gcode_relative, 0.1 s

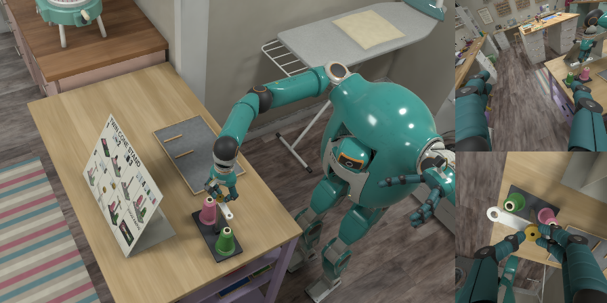R 600 -109 1034, -1 0 -100, 34 -94 0, 17, tips 0 -17 144, 12 19 146, -12 14 145. L 355 297 1314, 90 -24 -38, -35 -89 -28, 126, tips 0 75 145, 12 -74 147, -12 -74 147. Base. Camera 1138 537 2207, -43 -51 -75, -81 58 7

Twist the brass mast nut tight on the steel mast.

T1 G91 G1 X0.0 Y0.0 Z0.0 A-0.2 B-0.1 C-6.6 S2.0
